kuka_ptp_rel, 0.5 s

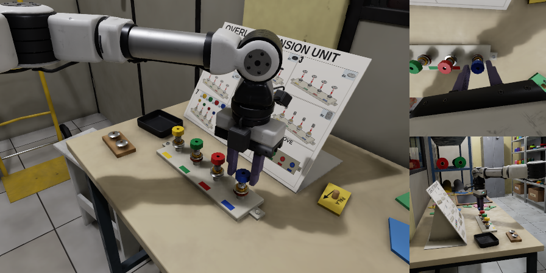R joints -37 87 91 89 93 89 113, 799 -70 75, 0 0 -100, 26 -97 -1, 37. Torso joints 609. Camera 478 -342 417, 54 65 -54, 78 -62 3

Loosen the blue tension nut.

PTP_REL {A1 -0.14, A2 0.37, A3 0.37, A4 -0.09, A5 -0.74, A6 -0.56, A7 20.93}
GRIP(21.0)
